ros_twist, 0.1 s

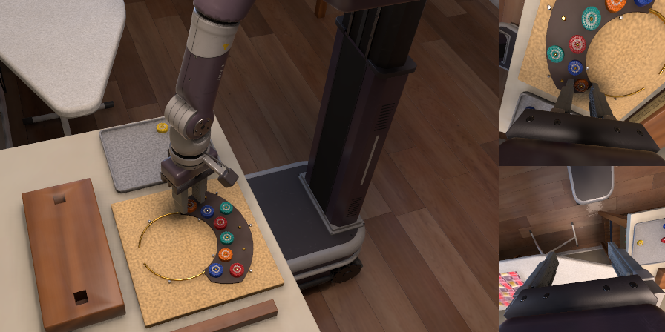R 318 -145 234, 0 0 -100, 0 100 0, 94. L 443 333 40, 1 0 -100, 93 36 1, 31. Base. Camera 639 991 924, -29 -60 -75, -93 36 7

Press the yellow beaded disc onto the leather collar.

right_twist: {linear: {x: 0.000, y: 0.000, z: 0.000}, angular: {x: 0.00, y: 0.00, z: 0.00}}
right_gripper: {position: 0.094}
left_twist: {linear: {x: -0.003, y: -0.119, z: 0.054}, angular: {x: 0.00, y: -0.01, z: -0.09}}
left_gripper: {position: 0.031}
cmd_vel: {linear: {x: 0.000, y: 0.000}, angular: {z: 0.00}}
